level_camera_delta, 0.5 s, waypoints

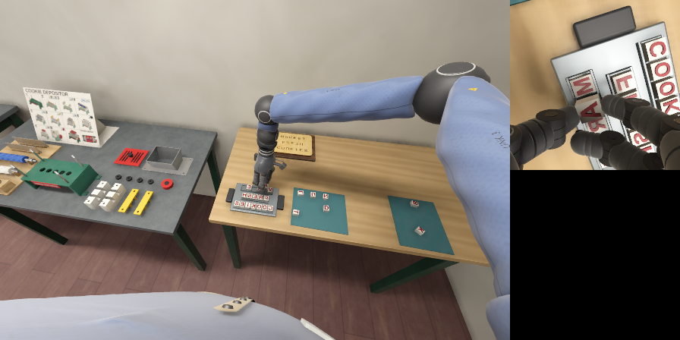R 38 738 529, -2 99 -13, -52 -12 -85, 5, tips 0 -26 177, 15 15 178, -15 -11 160. Base. Camera 797, 0 77 64, 100 0 0

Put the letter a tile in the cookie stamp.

R498504503500502501495t500502499i500496499m500500500 B500500500
